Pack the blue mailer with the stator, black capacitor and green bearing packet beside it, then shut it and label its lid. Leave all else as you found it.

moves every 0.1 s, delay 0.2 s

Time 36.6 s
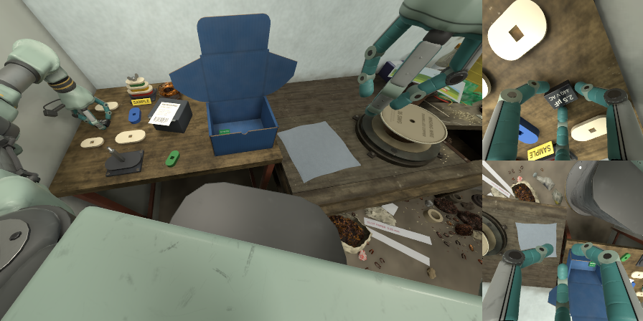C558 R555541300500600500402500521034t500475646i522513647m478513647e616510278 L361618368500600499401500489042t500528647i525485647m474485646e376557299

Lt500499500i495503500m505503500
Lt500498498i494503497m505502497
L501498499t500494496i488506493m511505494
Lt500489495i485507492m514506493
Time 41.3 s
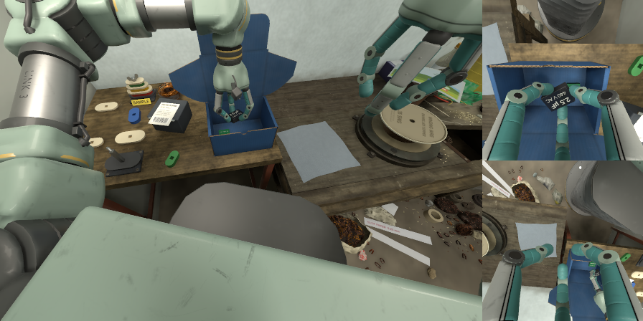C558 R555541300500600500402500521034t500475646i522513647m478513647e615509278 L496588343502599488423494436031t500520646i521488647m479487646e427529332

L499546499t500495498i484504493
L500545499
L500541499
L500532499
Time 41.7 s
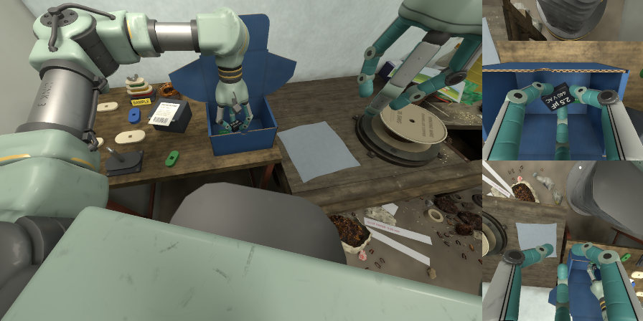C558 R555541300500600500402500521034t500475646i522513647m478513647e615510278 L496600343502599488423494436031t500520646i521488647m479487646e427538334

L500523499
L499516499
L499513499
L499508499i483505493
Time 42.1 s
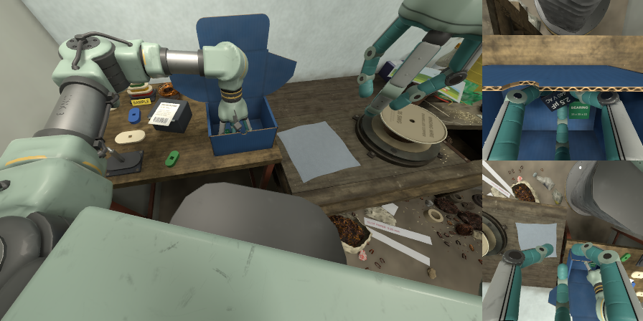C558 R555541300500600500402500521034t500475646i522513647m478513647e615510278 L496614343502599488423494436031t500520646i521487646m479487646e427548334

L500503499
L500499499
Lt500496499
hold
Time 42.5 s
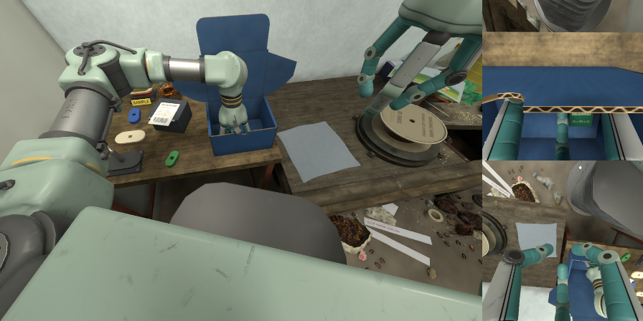C558 R555541300500600500402500521034t500475646i522513647m478513647e615510278 L496617343502599488423494436031t500520646i521487646m479487646e427550334

Lt500497499i487504495m512503496
Lt500499500i496501499m504501499
Lt500501500i501500500m499500500
Lt500502500i502499500m498499500
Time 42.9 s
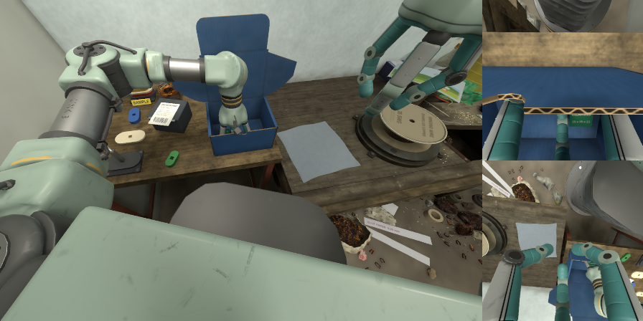C558 R555541300500600500402500521034t500475646i522513647m478513647e615510278 L496617343502599488423494436032t500521646i521487647m478487646e427550334

Lt500503500i502498500m497498500
Lt500504500i503498500m497498500
Lt500514500i510494500m490494500
Lt500514500i509495500
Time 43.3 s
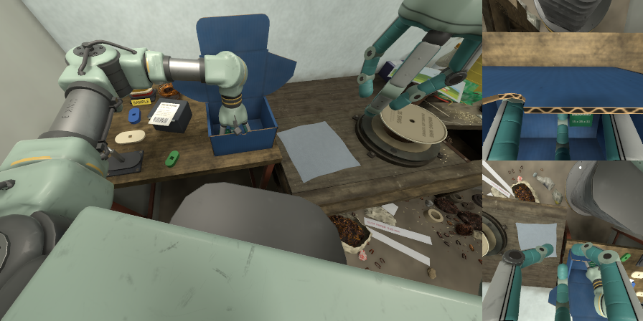C558 R555541300500600500402500521034t500475646i522513647m478513647e615510278 L496617343502599488423494436038t500524646i524486647m475486646e427550334

Lm494496500
hold
hold
hold
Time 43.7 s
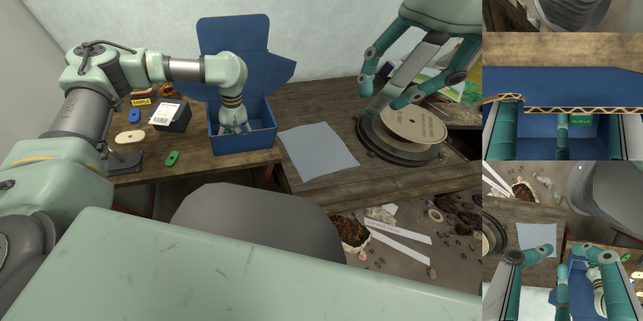C558 R555541300500600500402500521034t500475646i522513647m478513647e615510278 L496617343502599488423494436060t500538647i533481647m467481647e427550334

L500497499
L500489499
L500477499
L500463500
L501453501
L502445502
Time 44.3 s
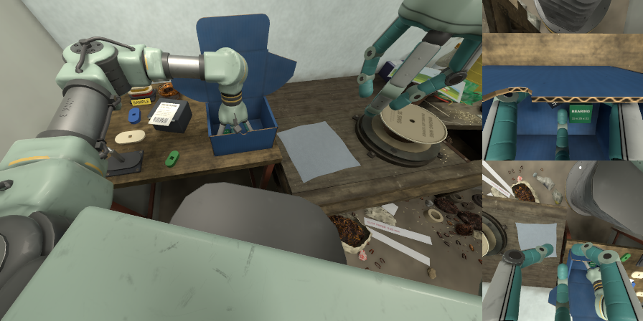C558 R555541300500600500402500521034t500475646i522513647m478513647e615510278 L496613343502599488423494436060t500538647i533481647m467481647e427545334

L500440502e503463495
L491441502501498500500
L478446501502495500500
L458464500503491500500
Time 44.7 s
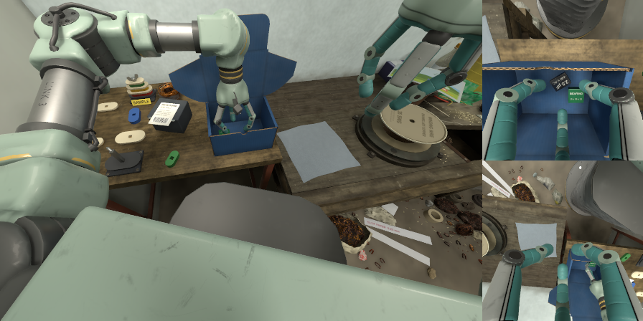C558 R555541300500600500402500521034t500475646i522513647m478513647e615510278 L497596344502599488423494436060t500538647i533481647m467481647e427535333

L442482499504488500500
L431497499504486500500
L428501499505485500500
L428503498505484500500
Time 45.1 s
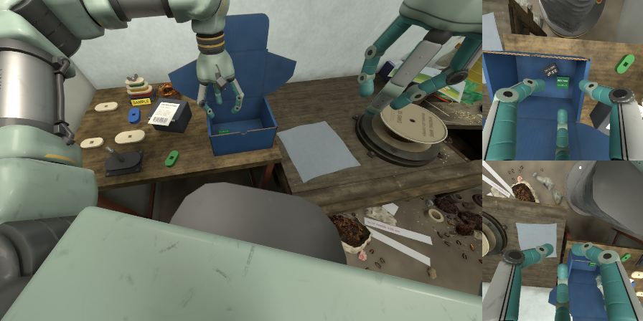C558 R555541300500600500402500521034t500475646i522513647m478513647e615509278 L484582345504600492429497429060t500538646i533481647m467481647e415525327

L429503498505484500500
L430503500505484500500
L431502505505484500500
L433502513505483501500
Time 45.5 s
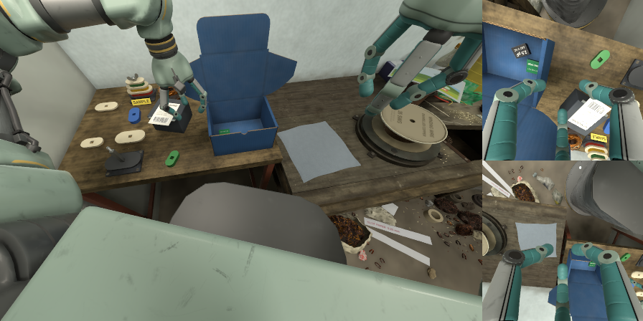C558 R555541300500600500402500521034t500475646i522513647m478513647e615509278 L456583345505600500447503415060t500538646i533481647m467481647e388530310

L437502524506482501500
L447501538506482500500
L458500550506482500500
L471500559506483500500
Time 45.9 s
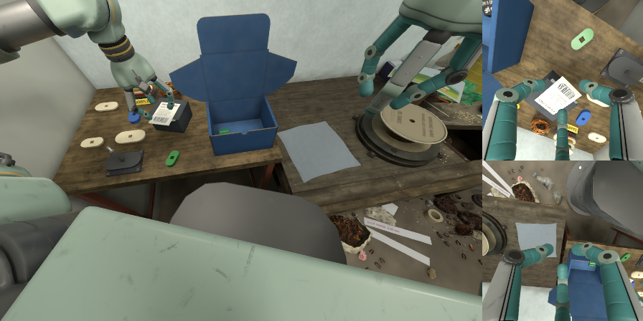C558 R555541300500600500402500521034t500475646i522513647m478513647e615509278 L432584351505600507466509406060t500538647i533481647m467481647e377536300

L481502564506484501500
L489505567506485501500
L493509568506485501500
L497513568506485500500
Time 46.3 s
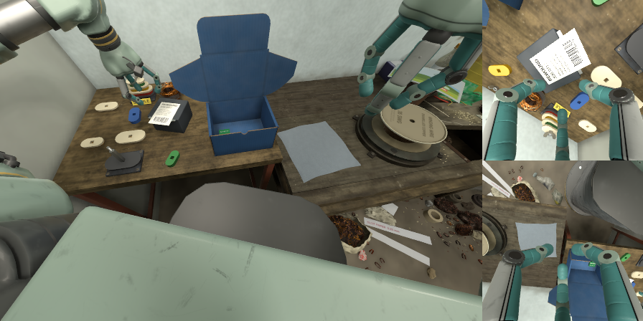C558 R555541300500600500402500521034t500475646i522513647m478513647e615509278 L422585370503599514484514402060t500538647i533481647m467481647e380536304

L500517567506485500500
L503521563506486500500
L505525558506487500500
L505527544505490500500
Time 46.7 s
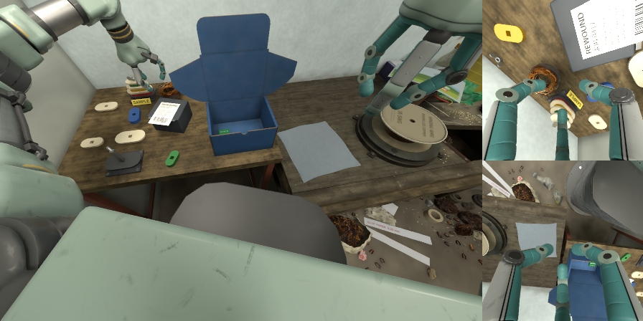C558 R555541300500600500402500521034t500475646i522513647m478513647e615509278 L419590397500598520505520402060t500538647i533481647m467481647e398539320

L505526529504493501500
L504517513
hold
L502500499
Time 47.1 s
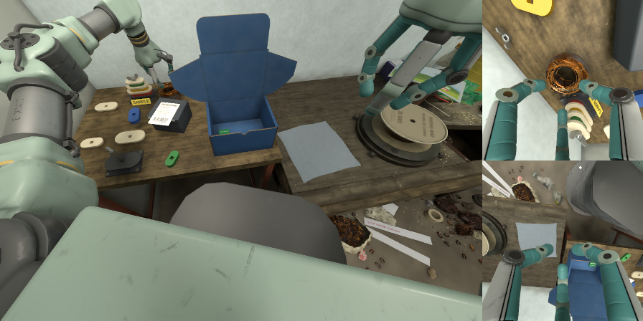C558 R555541300500600500402500521034t500475646i522513647m478513647e615509278 L420600412497597524516525404060t500538646i533481647m467481647e410545328

hold
hold
hold
hold
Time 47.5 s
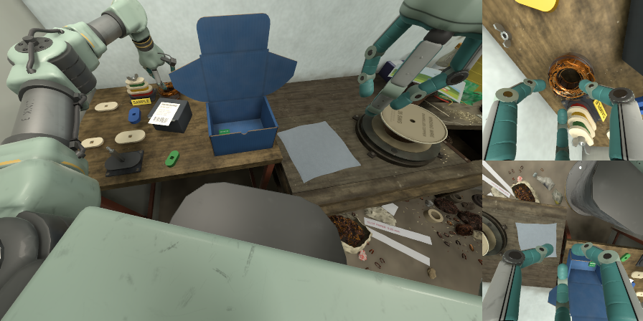C558 R555541300500600500402500521034t500475646i522513647m478513647e615509278 L420601413496597525517526405060t500538646i533481647m467481647e411545328

L502498498
L503497498
hold
hold
hold
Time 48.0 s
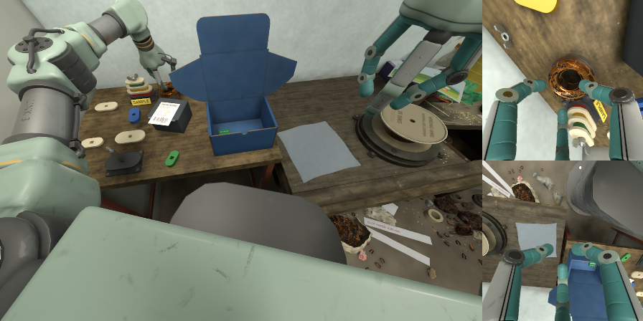C558 R555541300500600500402500521034t500475646i522513647m478513647e615509278 L421601413496597525517526405060t500538646i533481647m467481647e411545328

L502499497499507501500t500503500i502499500m498499500
L502500497497514502500t500511500i509495500m490495500
L503501496496521504500t500519500i516491500m483491500
L504501495495525505500t500525500i522488500m478488500
L504503495495527505500t500522500i520489500m480488500
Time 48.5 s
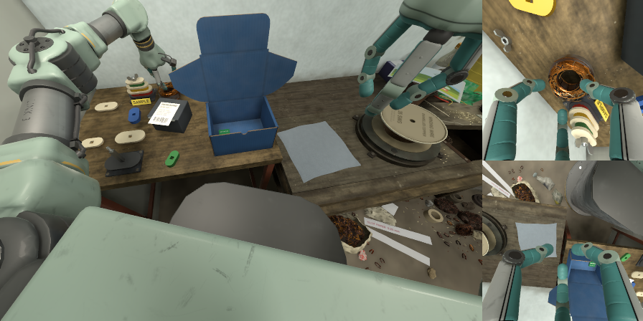C558 R555541300500600500402500521034t500475646i522513647m478513647e615509278 L421602413497597524509524403065t500541647i535480647m465480647e411545329

L503507495495525505500i514492499
L503516496496519504500
L503523496498512503500
L501527497
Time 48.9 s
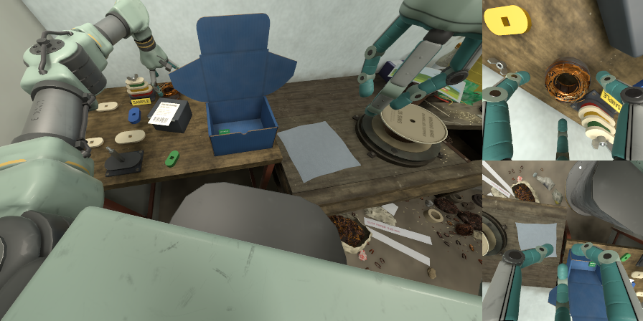C558 R555541300500600500402500521034t500475646i522513647m478513647e615509278 L422603412498598519478518404118t500568647i558467647m442466647e415547330

L501524497500502500500
L500515498
hold
hold
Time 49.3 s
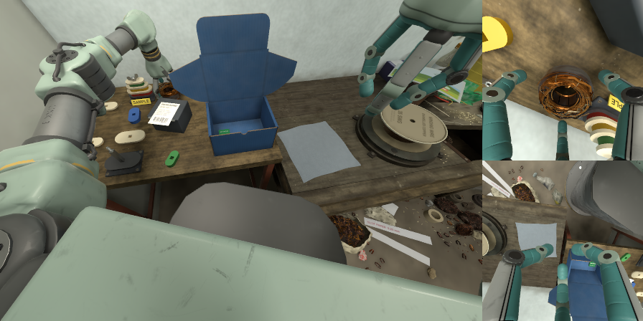C558 R555541300500600500402500521034t500475646i522513647m478513647e615509278 L422613411498599517467515407123t500569647i560465646m440465647e416553331

L501498497
hold
hold
Lt500494500i496502500m503502500
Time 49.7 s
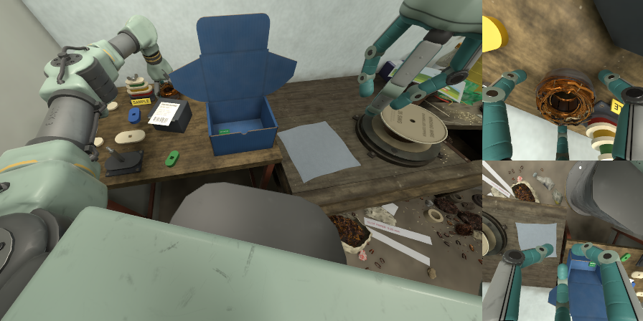C558 R555541300500600500402500521034t500475646i522513647m478513647e615509278 L422614411498599517467515407123t500569647i560465646m440465647e416553331

Lt500486500i489506500m509506500
Li489506500m509506500
Lt500492500i489506500m509506500
Lt500497500i489506500m510505500
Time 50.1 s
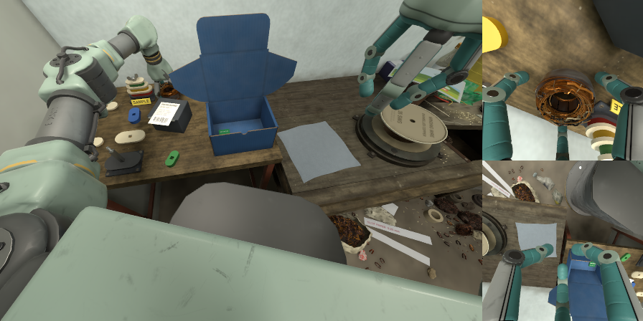C558 R555541300500600500402500521034t500475646i522513647m478513647e615509278 L422614411498599517467515407109t500561647i554469647m445468647e416553331

Lt500505500i489506500m510505500
Lt500510500i490506500m499499500
Li490506500
Lt500493500i494504500m507504500
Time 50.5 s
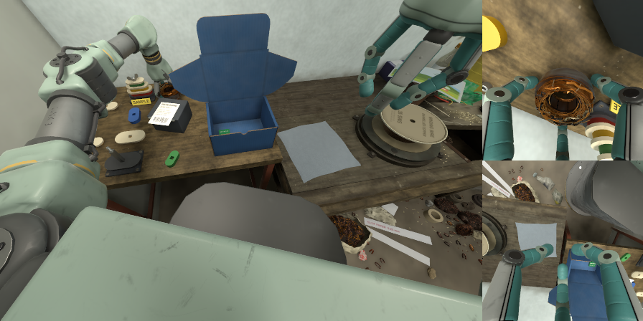C558 R555541300500600500402500521034t500475646i522513647m478513647e615509278 L422614411498599517467515407092t500558647i542476646m452472647e416553331

Lt500477499i481511495m523513497
Lt500466496i470517489m537521491
Lt500470495i466518486m538522489
L500495498
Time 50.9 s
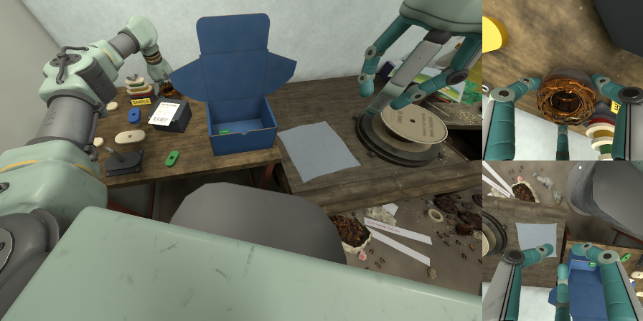C558 R555541300500600500402500521034t500475646i522513647m478513647e615509278 L422614411498599517467515407088t500557647i538479647m452472647e416553331

L501481498t500473496
L501463498m537524489
L501445498i467513488m538524489
L501434496i467510488m537524489e508467501
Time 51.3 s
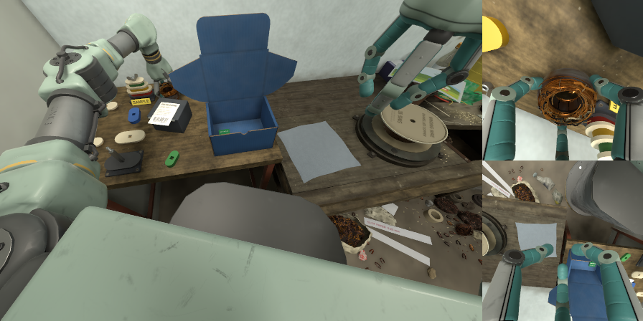C558 R555541300500600500402500521034t500475646i522513647m478513647e615509277 L422610411498599516467515407084t500554646i537484646m453471647e416551330

L501433488501498500500e498465498
L500438479500497500500i467508488m536525490e486468490
L498454466500495501500e467476480
L496469457500493501500
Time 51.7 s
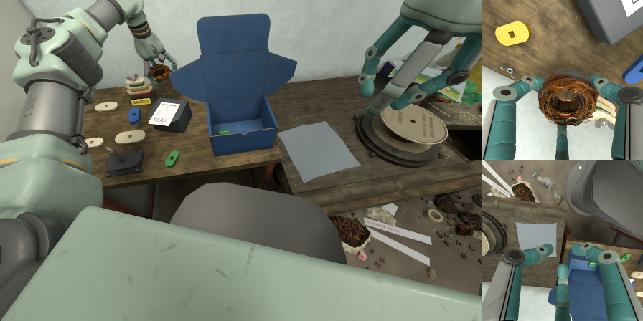C558 R555541299500600500402500521034t500475646i522513647m478513647e615509277 L422589409498598517469516406084t500554647i537483646m453471647e413539328

L497482448500491500500
L499487439500490500500i467508488m537525489
L502490433499489500500
L506491429499488500500
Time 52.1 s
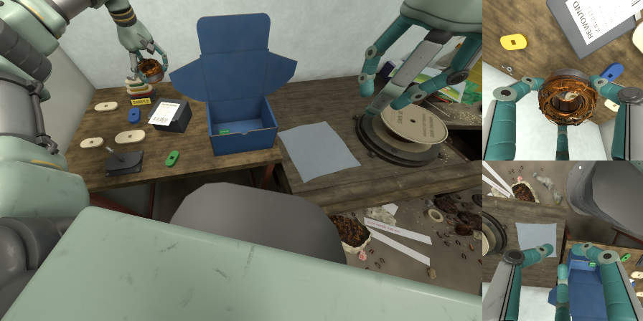C558 R555541300500600500402500521034t500475646i522513647m478513647e616509278 L421581392496598517478516404084t500553647i536482646m452472647e396534317

L510493429499487500500i467507488
L515494430499487500500
L522496434499487500500
L534495441499486500500
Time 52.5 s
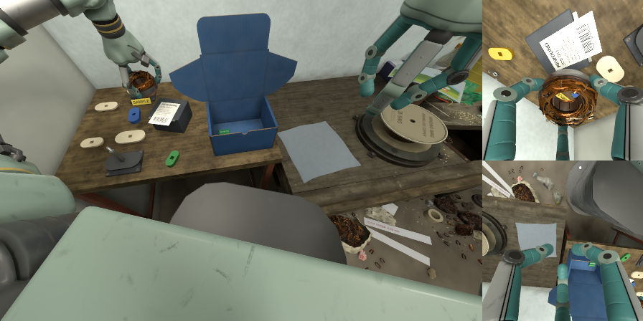C558 R555541300500600500402500521034t500475646i522513647m478513647e616509278 L423580368493598517493516402084t500553647i535481646m450472647e382532305

L547495452499485500500
L559494467499485500500
L567493482500485500500
L571492494500486500500
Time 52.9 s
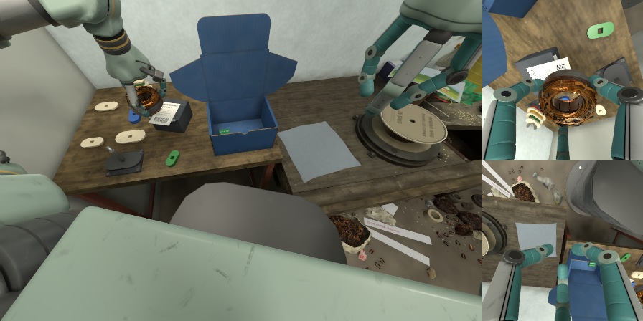C558 R555541300500600500402500521034t500475646i522513647m478513647e616509278 L437579350491598515511516402084t500553647i534481646m450472647e384527304

L571493502500487500500t500476496i468507488m539523489
L570493506499488500500
L570493508500488500500
L570492508500488499500
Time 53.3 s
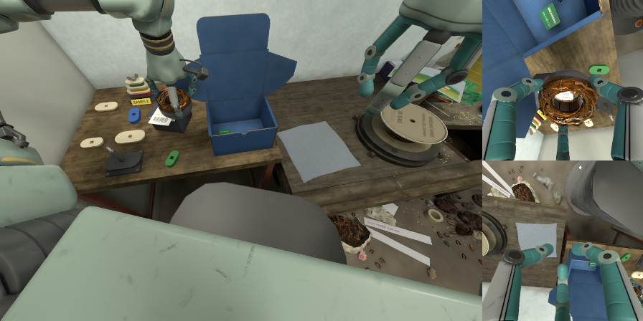C558 R555541300500600500402500521034t500475646i522513647m478513647e615509278 L459578349488598513525516404084t500553647i534480646m450472646e397518313

L570492508501488499500
L569492508500488500500e571491519
L569494508500489500500e573495515
L567496508500489500500
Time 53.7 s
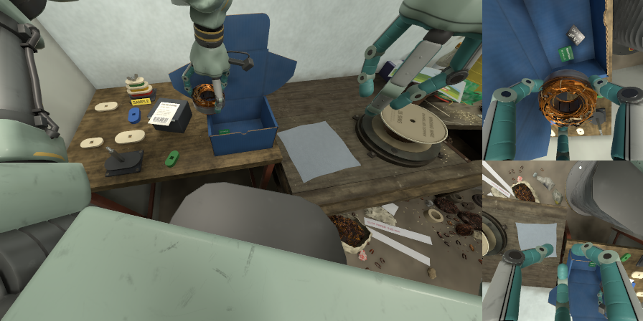C558 R555541300500600500402500521034t500475646i522513647m478513647e615509278 L487576352486598511541515410084t500553646i534480646m450472646e428509324

L559501507501490500500
L543509505501492500500
L526514503t500478497i469507489m540523490
L510510501
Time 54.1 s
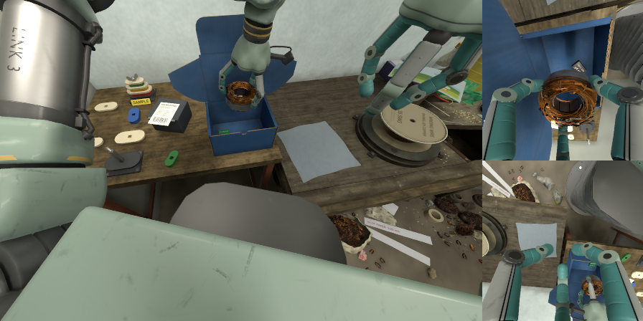C558 R555541300500600500402500521034t500475646i522513647m478513647e614509278 L508578355485598509552516416084t500553646i534480646m450472646e451509327

hold
hold
hold
hold
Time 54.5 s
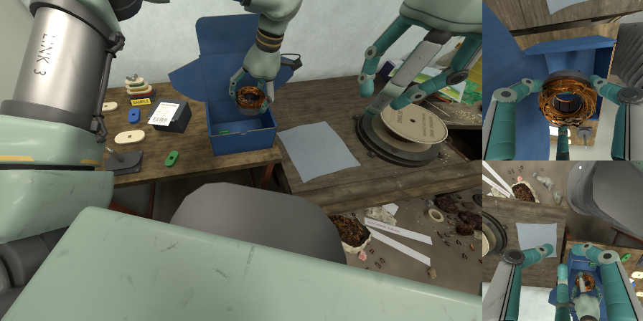C558 R555541300500600500402500521034t500475646i522513647m478513647e615509278 L511581356485598509553516417084t500553646i534480646m450472646e454511328

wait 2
L497497499
Lt499479497i469506489m540522489
L497497499
hold
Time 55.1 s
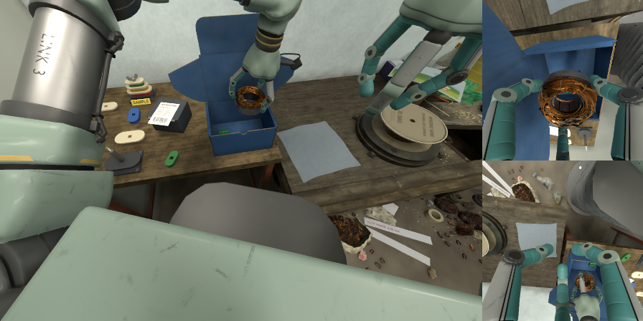C558 R555541300500600500402500521034t500475646i522513647m478513647e615509278 L511581356485598509553516417084t500553646i534480646m450472646e454511328

hold
hold
L499512500
L499528502
L499543502
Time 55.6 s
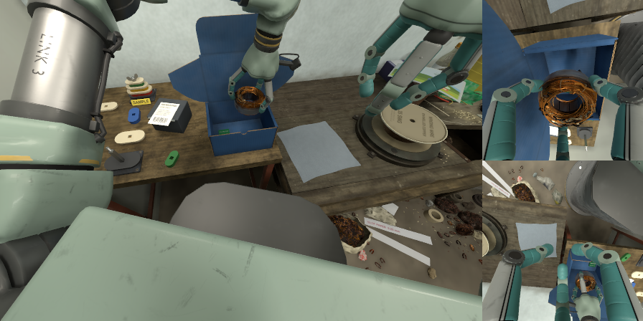C558 R555541300500600500402500521034t500475646i522513647m478513647e615509278 L511581356485598509553516417084t500553646i534479646m450471646e453511328

L499547501t499479498i470505490
L499548499t499480498
L499545498e502536511
L500534498e502531509
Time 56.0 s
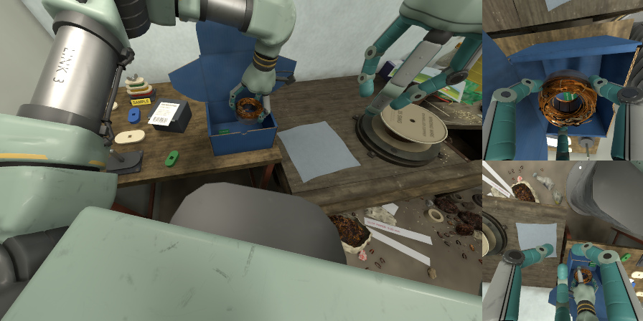C558 R555541300500600500402500521034t500475646i522513647m478513647e615509278 L511597357485598509553516417084t500553647i534479646m450471646e454522332

L500524498t499480497m541521490e502523506
L500515499e502514503
L499513498t499480497m541522489e502511502
L498512498
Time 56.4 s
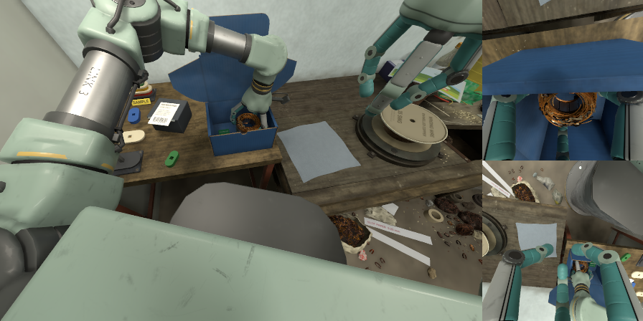C558 R555541300500600500402500521034t500475646i522513647m478513647e615509278 L511610357485598509553516417084t500552647i534477646m451470646e455530334

hold
Lt499482498i467509488m538525490
hold
L497504498501500499500
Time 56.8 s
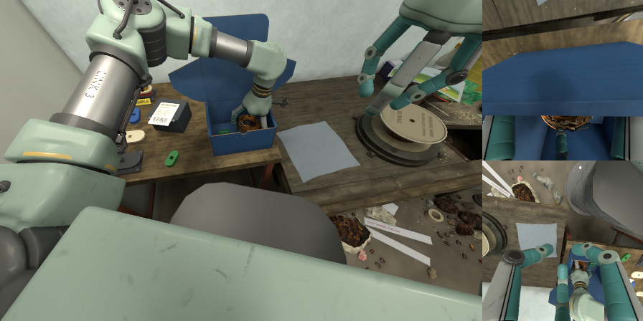C558 R555541300500600500402500521034t500475646i522513647m478513647e615509278 L511612357484598508553515417084t500550646i536476647m453468646e455531335

L497503498
L498501498503500496500
L498498499505500493500
L499496499507500490500
L500496500508500489500
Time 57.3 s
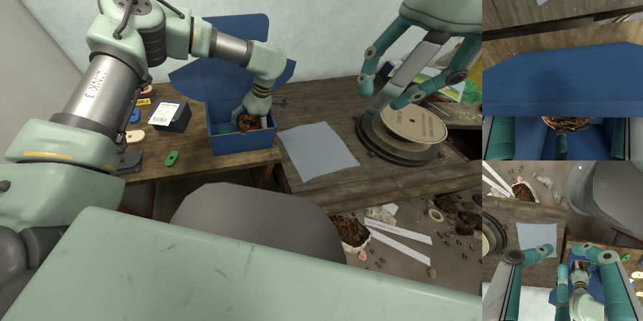C558 R555541300500600500402500521034t500475646i522513647m478513647e615509278 L511612357486599508554515417084t500550646i535476647m452468646e455531335

L501498500508500488500
L502499501508500488500t499482498i468508488
L503501502507500488500
L503503502507500488500t499482498
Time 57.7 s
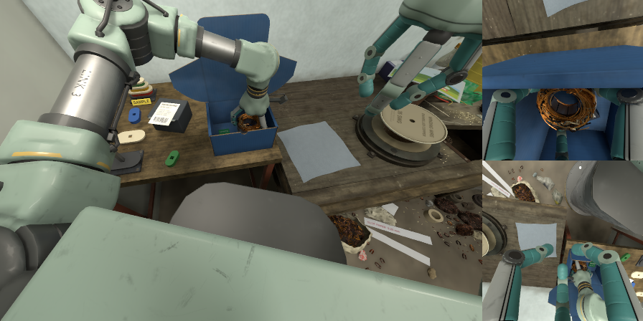C558 R555541300500600500402500521034t500475646i522513647m478513647e615509278 L512610358497599516555515418084t500551646i535476647m452469646e449531335

L502508501506500490500t499483498
L500511499504500493500t499482498m539523490
L500506499t499482498m540521490
L500509498t499482498
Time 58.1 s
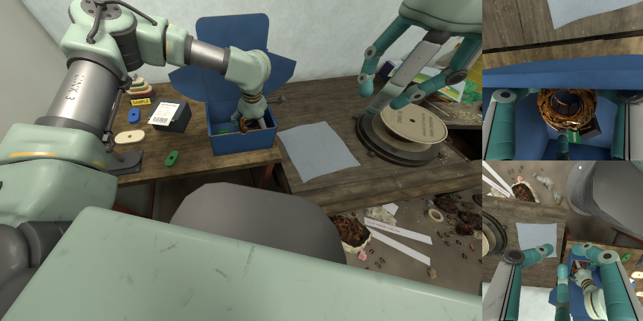C558 R555541300500600500402500521034t500475646i522513647m478513647e615509278 L513613359509597523557514419084t500552646i534476647m451471646e442534335

L500509499t499482498i469508489
Lt499482498
Lt499483498i468509488m540521491
Lt499483498
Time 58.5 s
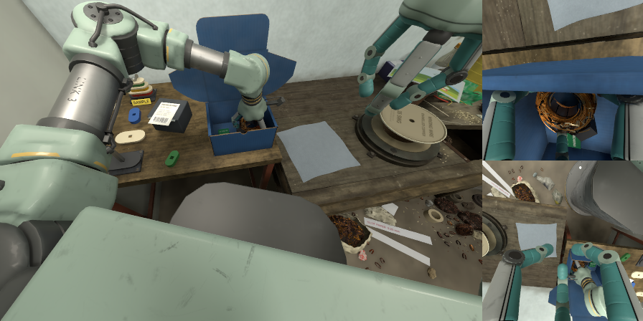C558 R555541300500600500402500521034t500475646i522513647m478513647e615509278 L514614359509597524557514419085t500551646i535476647m451470646e441536336

L498504499t499483498
L498506499t499487499i477510493m531516496
L496504498t500496500i491502498m511506500
L494501496t500501500i500499500m499500500
L493488496t500502500i500498500m498500500
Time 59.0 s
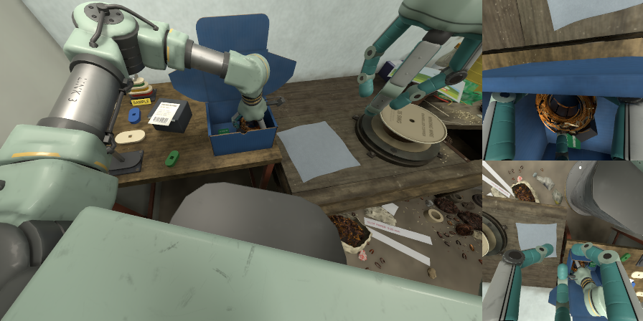C558 R555541300500600500402500521034t500475646i522513647m478513647e615509278 L514614359509597523557514419085t500551646i536477647m452469646e441536336

L493475496t500503500i501498500m497499500
L495462496500500499500t500504500i502498500m496498500
L496456495497500501500t500508500i514493499m493497500
L495448494491499504500t500506500i513495499m496499500
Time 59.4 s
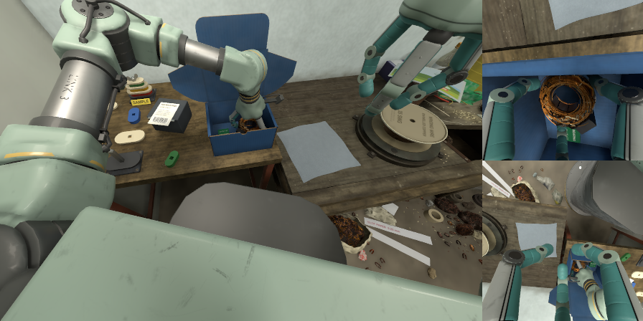C558 R555541300500600500402500521034t500475646i522513647m478513647e615509278 L512610358510596524557514419091t500555647i539474647m450469646e439534335

L494441493485499506500t500503500m500501501
L494439491483499507500m503503501
L495446491484499506500t500499500i501500500
L497465493m502502500
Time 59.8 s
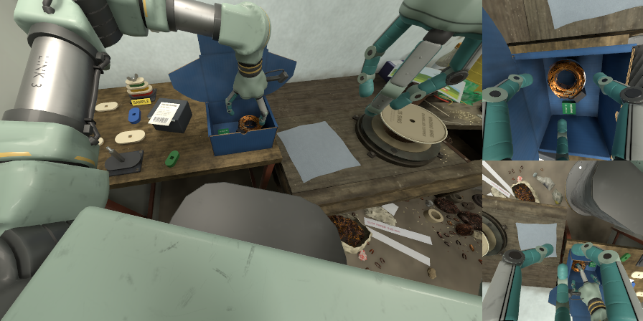C558 R555541300500600500402500521034t500475646i522513647m478513647e615509278 L510591356506599513558507419106t500561647i551470646m446468646e439522332

L498483496
L499496498
L499499499499500500500
hold
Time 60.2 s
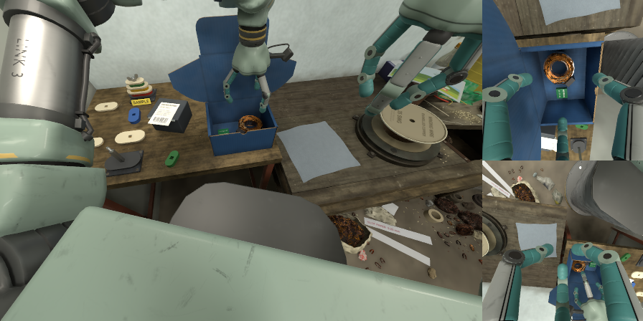C558 R555541300500600500402500521034t500475646i522513647m478513647e615509278 L509580354501600502558501419104t500560647i552469647m448470647e442513329

hold
B500500501
B498498509
B494495523
